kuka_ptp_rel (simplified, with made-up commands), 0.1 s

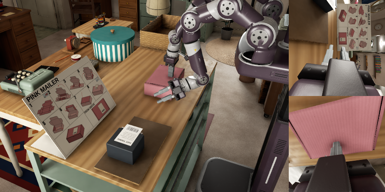R joints -25 48 47 52 -1 31 23, 480 1 952, 4 1 -100, 3 -100 -1, 0. L joints -4 57 49 95 37 -84 76, 438 296 986, 75 55 -38, 55 -17 82, 26. Torso joints 903. Base. Camera 57 1255 1689, 35 -75 -56, -91 -42 0

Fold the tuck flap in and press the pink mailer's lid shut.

R: PTP_REL {A1 -0.03, A2 0.28, A3 0.01, A4 -0.13, A5 0.00, A6 -0.15, A7 0.03}
L: PTP_REL {A1 1.42, A2 0.96, A3 -0.92, A4 -2.63, A5 3.20, A6 1.00, A7 2.67}
